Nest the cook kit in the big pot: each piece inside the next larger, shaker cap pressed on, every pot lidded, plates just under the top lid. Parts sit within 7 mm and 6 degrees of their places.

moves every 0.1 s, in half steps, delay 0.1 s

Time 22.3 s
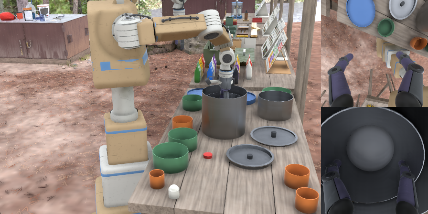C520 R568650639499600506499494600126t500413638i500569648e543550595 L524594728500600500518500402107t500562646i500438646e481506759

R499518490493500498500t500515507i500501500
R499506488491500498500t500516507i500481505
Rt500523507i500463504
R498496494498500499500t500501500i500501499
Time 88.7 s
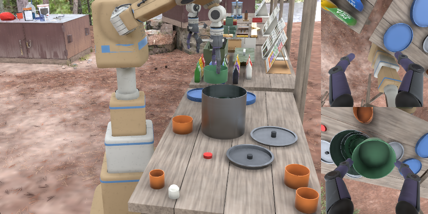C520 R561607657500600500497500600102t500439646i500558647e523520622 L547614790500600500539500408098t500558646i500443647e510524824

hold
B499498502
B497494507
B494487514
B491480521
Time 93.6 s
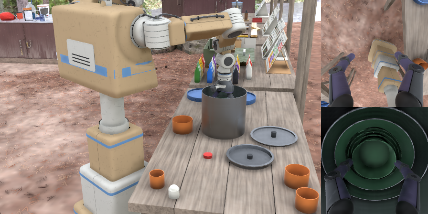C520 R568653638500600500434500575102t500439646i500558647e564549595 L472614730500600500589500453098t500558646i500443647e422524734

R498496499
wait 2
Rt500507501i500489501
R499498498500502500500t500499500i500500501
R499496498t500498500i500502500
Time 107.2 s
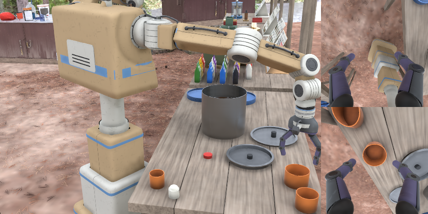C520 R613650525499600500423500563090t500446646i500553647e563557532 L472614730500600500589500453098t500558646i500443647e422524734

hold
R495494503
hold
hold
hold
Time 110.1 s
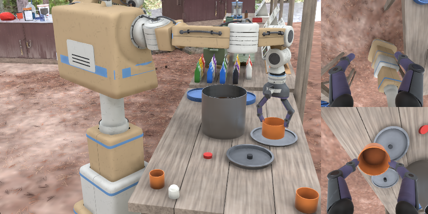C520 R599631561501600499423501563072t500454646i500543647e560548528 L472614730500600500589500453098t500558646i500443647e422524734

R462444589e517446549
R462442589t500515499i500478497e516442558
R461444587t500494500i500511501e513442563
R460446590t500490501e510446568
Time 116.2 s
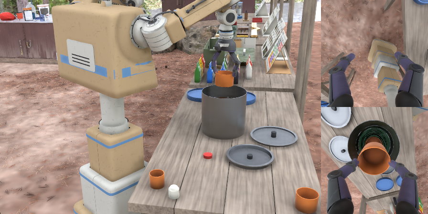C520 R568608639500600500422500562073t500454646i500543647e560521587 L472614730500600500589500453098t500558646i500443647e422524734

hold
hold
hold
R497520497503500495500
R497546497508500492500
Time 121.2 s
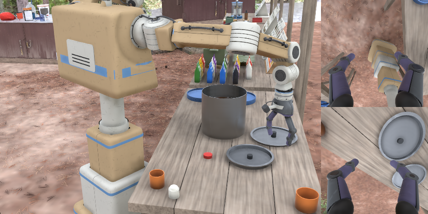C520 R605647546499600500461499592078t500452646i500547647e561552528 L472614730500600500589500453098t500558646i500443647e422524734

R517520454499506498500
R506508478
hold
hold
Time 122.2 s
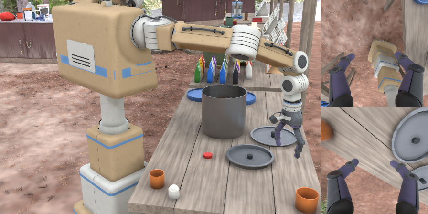C520 R608650540500600500464500593078t500452646i500547647e561554528 L472614730500600500589500453098t500558646i500443647e422524734

hold
hold
B499498496
B498490482
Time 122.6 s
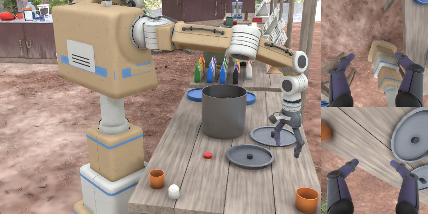C520 R608650540500600500465500594078t500452646i500547647e561554528 L473614730500600500588500453098t500558646i500443647e422524734

B495480466
B493475457
B494477459
B496484472
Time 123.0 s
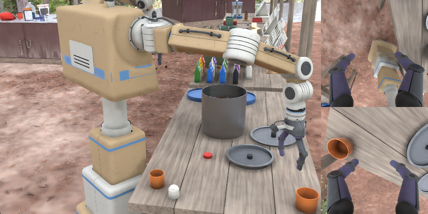C520 R603650516500600500474500597078t500452646i500547647e557554512 L488614719500600500583500445098t500558646i500443647e435524729

hold
hold
hold
hold
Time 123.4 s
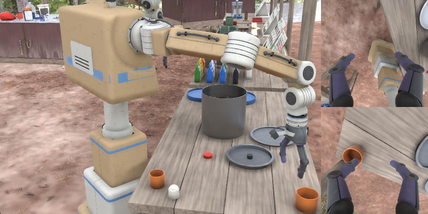C520 R601649510500600500477500597078t500452646i500547647e553553503 L492614717500600499582500442098t500558646i500443647e442524726

hold
hold
hold
hold
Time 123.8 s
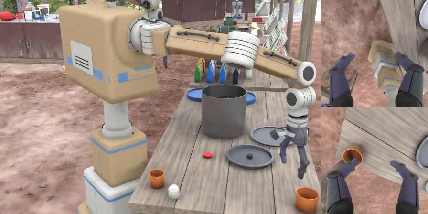C520 R601650509500600500477500597078t500452646i500547647e553554504 L493614715500600500581500442098t500558646i500443647e443524726

R505494482
R516496458
R521500440
R525500433500500500500
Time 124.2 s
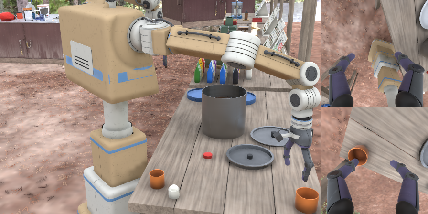C520 R605650501500600500477500597078t500452646i500547647e556555507 L492614715500600500582500442098t500558646i500443647e443524726

R522496442
R516494458
R506494478
R500494494
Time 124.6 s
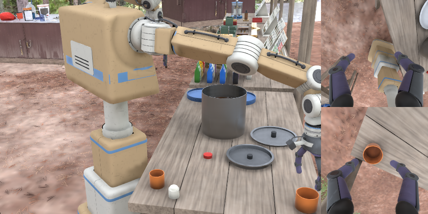C520 R609650492500600501477499597078t500452646i500547647e560560515 L493614716500600500582500442098t500558646i500443647e443524726

hold
R496496501
hold
R496500501
R496516501
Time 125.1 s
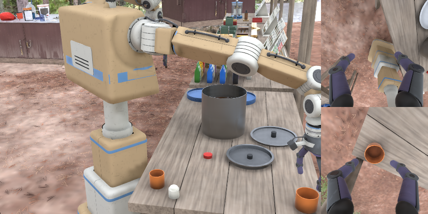C520 R609650492500600500477500597078t500452646i500547647e560561515 L492614715500600500582500442098t500558646i500443647e443524726

R496532501
R496542501
R496544501t500505500i500494500
R496534501t500511500i500489500
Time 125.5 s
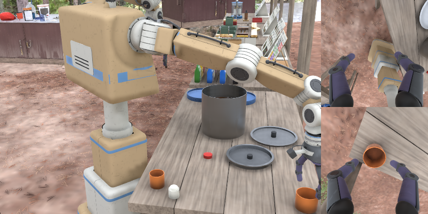C520 R609659492499600500477500597076t500453646i500546647e560569519 L493614715500600500582500442098t500558646i500443647e443524726

R494524502
R494512502i500489499
Rt500514497i500476495
Rt500525494i500463489
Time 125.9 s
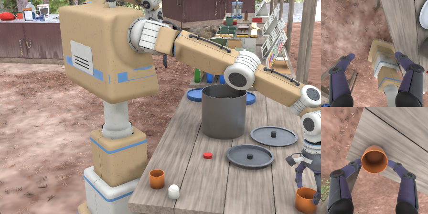C520 R609663492500600500477500597061t500461646i500538646e560572519 L492614715500600500582500442098t500558646i500443647e443524726

R496496501t500526493i500463488 L498498499
R496490501t500525494i500465490
R496482501t500522495i500469492
R494464508t500519496i500472493
R489446520t500517497i500474494
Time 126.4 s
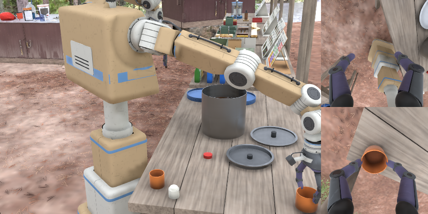C520 R609661492500600500477500597058t500462646i500537646e560569518 L493614715500600500582500442098t500558646i500443647e443524726

R478436547i500475495
R468432573t500516497i500476495
R464436590i500477495
R463448595
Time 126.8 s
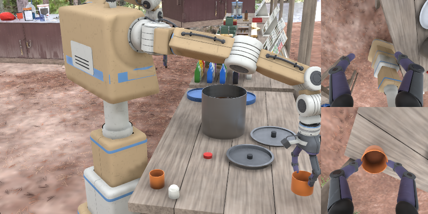C520 R606650501500600500477500597058t500462646i500537646e556557508 L492614715500600500582500442098t500558646i500443647e443524726

R463454599
R461454602
R461456600
R463458599
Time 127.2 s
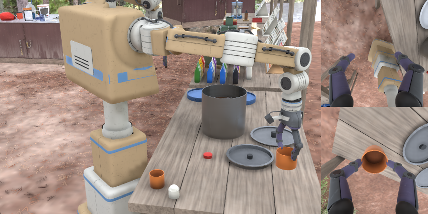C520 R599640522501600500477501597058t500462646i500537646e552552502 L493614715500600500582500442098t500558646i500443647e443524726

R461458602e523474531 Le504502499
R459458602e525460541
R461454602e527452547
R461456600e530458558
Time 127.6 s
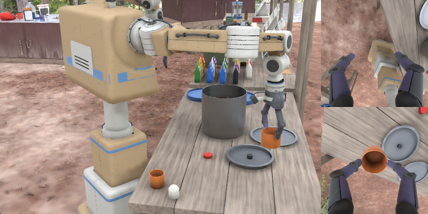C520 R592632543501600500477500597058t500462646i500537646e556547507 L493614715500600500582500442098t500558646i500443647e443524726

R461456602e528452565
R461456600e523446570
R462456597e520452573
R461454600e517458580
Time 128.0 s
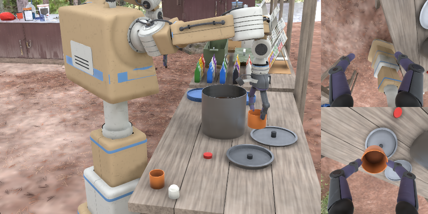C520 R585623564501600500477501597058t500462646i500537646e561537519 L492614715500600500582500442098t500558646i500443647e443524726

R462456597e512458582
R463456599e504452590
R461462602e500460593
R461468602e499474596
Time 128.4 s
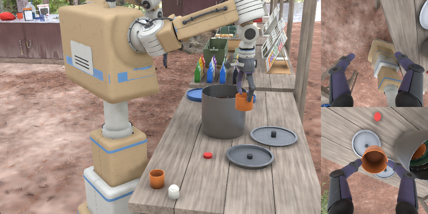C520 R576613588501600500478501597058t500462646i500537646e563525541 L492614715500600500582500442098t500558646i500443647e443524726

R461478602e495486597
R462488604e490492600
R463494601
R462494604
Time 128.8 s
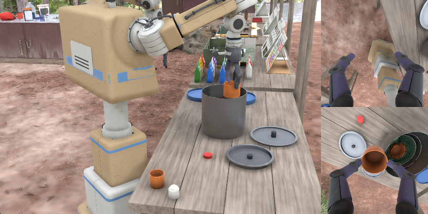C520 R568609611500600499478501597058t500462646i500537646e561522562 L492614716500600500582500442098t500558646i500443647e443524726

R463496601
R465496594
R472496572
R480496549
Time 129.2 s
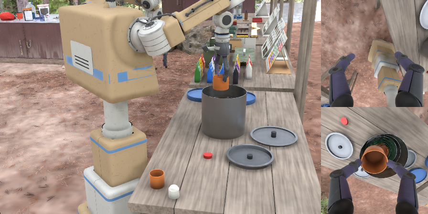C520 R562609630500600499478501597058t500462646i500537646e556523578 L492614716500600500582500442098t500558646i500443647e443524726

R490496523
hold
R499498496
hold
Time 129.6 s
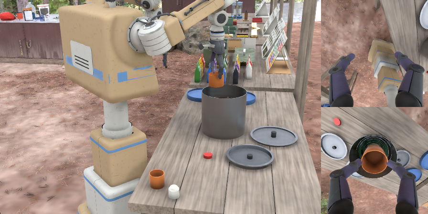C520 R559608637500600500478500597058t500462646i500537646e552524584 L492614716500600500582500442098t500558646i500443647e443524726

hold
hold
R500498494
R502498491
hold
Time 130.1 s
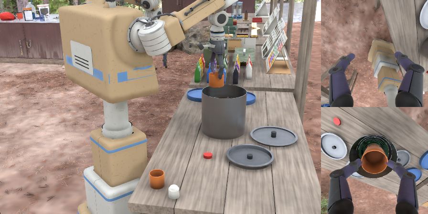C520 R560609636500600500477500597058t500462646i500537646e553524584 L492614716500600499582500442098t500558646i500443647e443524726

R498498494
hold
R499498496
hold
B502504494
B505512484
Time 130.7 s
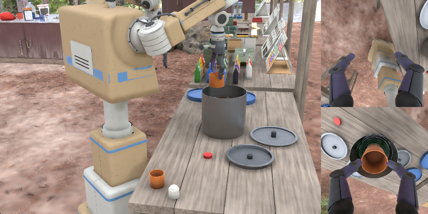C520 R560609636500600500477500597058t500462646i500537646e553524583 L492614716500600499582500442098t500558646i500443647e443524726

B510522471
B514530460
R497498505498500501500 B518538449
B523545439
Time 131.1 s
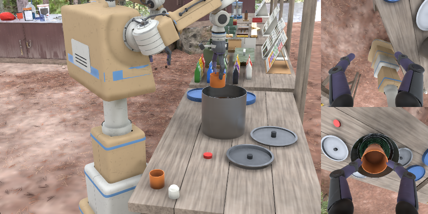C520 R561609636500600500487500599058t500462646i500537646e548524586 L501614722500600500576500434098t500558646i500443647e456524740

B526550431
B527553427
B528555425
B530557422
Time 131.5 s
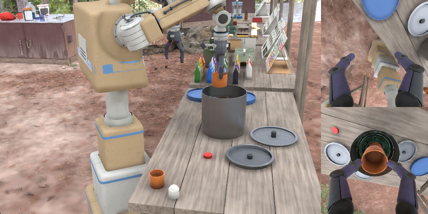C520 R563609638500600500505500600058t500462646i500537646e542524589 L520614733499600500563500422098t500558646i500443647e475524756

B529555425
B527553427
B524548434
B523545439
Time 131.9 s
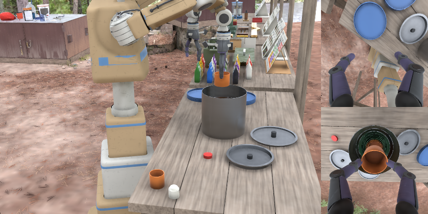C520 R566609639500600500527501596058t500462646i500537646e535524596 L545614741499600499544500410098t500558646i500443647e507524773

B519537450
B514529460
B510521471
R493496496 B505512484
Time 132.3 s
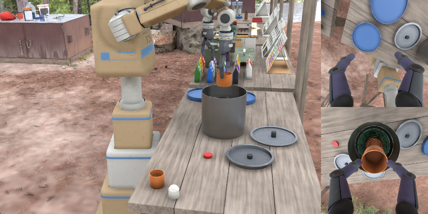C520 R568609638500600500543500590058t500462646i500537646e530524601 L565614743499600500528500404098t500558646i500443647e534524781

hold
hold
hold
hold
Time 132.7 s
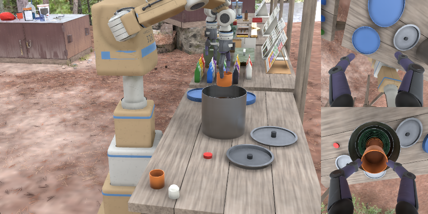C520 R568608638500600500545500589058t500462646i500537646e529524602 L567614742500600500526500403098t500558646i500443647e535524782

hold
hold
hold
hold
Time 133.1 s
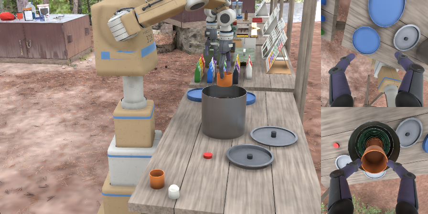C520 R568609638500600500545500589058t500462646i500537646e530524602 L567614743499600500526500403098t500558646i500443647e535524782

R497518497
R497544497501500498500
R498568499
R498584499
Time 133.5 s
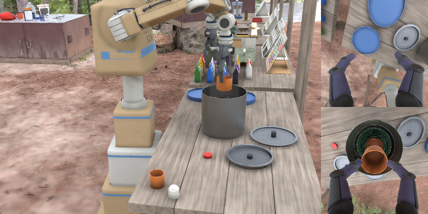C520 R568615638501600500545500589058t500462646i500537646e531527601 L567614743500600500526500403098t500558646i500443647e535524782

R498590499
R497584497
R496572499
R498554499
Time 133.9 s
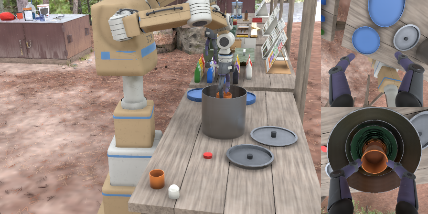C520 R568634638500600500545500590058t500462646i500537646e534539602 L567614743500600500526500403098t500558646i500443647e535524782

R498540499
R498532499e504520507
R497536497e503524510
R495544497e503528512
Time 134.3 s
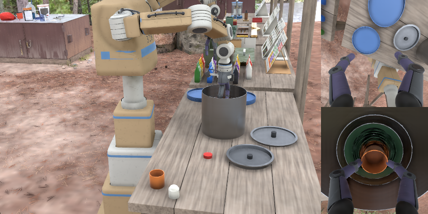C520 R568643638501600500545500590058t500462646i500537646e535546603 L567614743500600500526500403098t500558646i500443647e535524782

R496540499e503530512
R498528499
R498514499
hold
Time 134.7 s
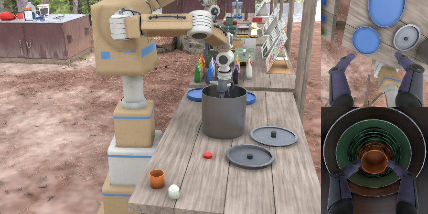C520 R568652638501600500544500590058t500462646i500537646e535551605 L567614743500600500526500403098t500558646i500443647e535524782

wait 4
Rt500508499i500488498
R498498499500502500500t500501500i500499500
R498496499t500498500i500502500
Rt500496500i500504500
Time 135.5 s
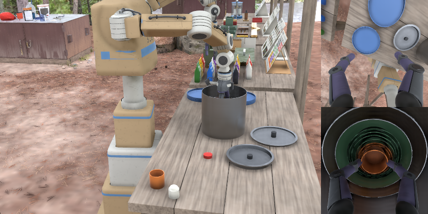C520 R568652638501600500545500589060t500461646i500538646e535552605 L567614743500600500526500403098t500558646i500443647e535524782

Rt500495500i500505500
hold
Rt500498500
R495492497i500501500
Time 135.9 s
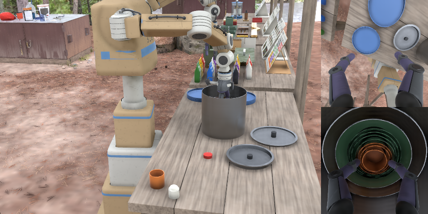C520 R568652638501600500545500589070t500456646i500543646e535552605 L567614743500600500526500403098t500558646i500443647e535524782

R495472497
R498448499t500504500i500496500
R498422499t500507500i500490500
R497402497t500504500i500496500
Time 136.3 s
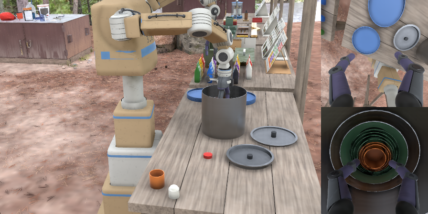C520 R568646638501600500545499589070t500456646i500543646e535548603 L567614742499600500526500403098t500558646i500443647e535524782

R494396493t500509499i500487498
R489404489t500499500i500502500e484434488
R478426471e481446470
R464450450
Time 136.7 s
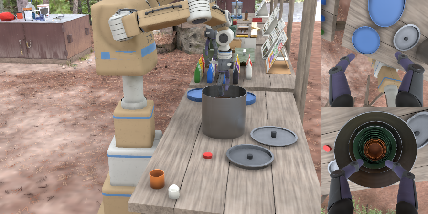C520 R567626637501600500545499589052t500464645i500533646e533534599 L567614743499600500526500403098t500558646i500443647e535524782

R450472429
R440490417
R439496411
R437498411
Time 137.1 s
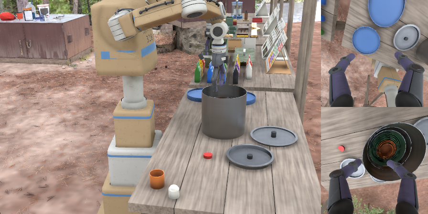C520 R556619621501600500545499589062t500460646i500539646e524529578 L567614742499600500526500403098t500558646i500443647e535524782

R437502413
R437506413e443504426
R439512413
R442518414
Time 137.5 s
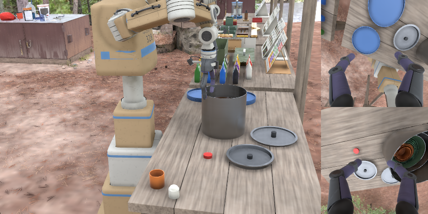C520 R545620604501600501545499589062t500460646i500539646e514530564 L567614742499600500526500403098t500558646i500443647e535524782

R444526416
R446532413
R449534412
R451534412
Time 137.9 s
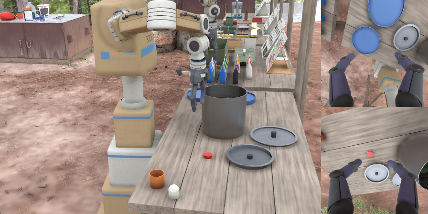C520 R533626585501600501545499589062t500460646i500539646e498536549 L567614742499600500526500403098t500558646i500443647e535524782

R448532415
R445532420
R440532423
R435532426
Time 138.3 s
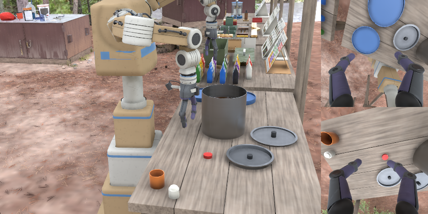C520 R522634566500600501545499589062t500460646i500539646e479545540 L567614742500600500526500403098t500558646i500443647e535524782

R433532427
R434532425
R437532422e432524502
R442530422e445510504
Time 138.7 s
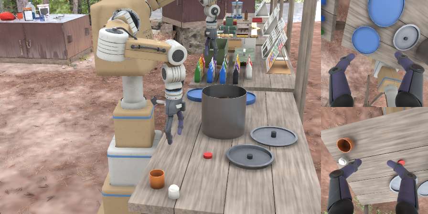C520 R507642548500600501545499589062t500460646i500539646e456556538 L567614742500600500526500403098t500558646i500443647e535524782

R444530422
R450526429
R460520444
R471514460
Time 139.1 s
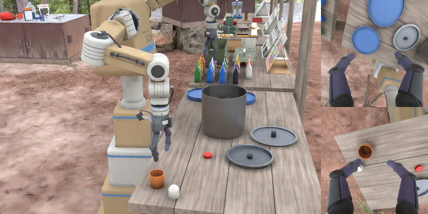C520 R495649531500600501545499589062t500460646i500539646e448557540 L567614742499600500526500403098t500558646i500443647e535524782

R485506481
hold
R499496502498500501500
hold
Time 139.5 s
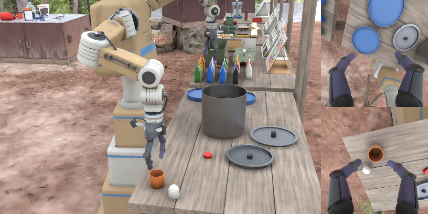C520 R493651527500600501545499589062t500460646i500539646e447557540 L567614742500600500526500403098t500558646i500443647e535524782

R499500502
R499516504
R497534505
R499542504
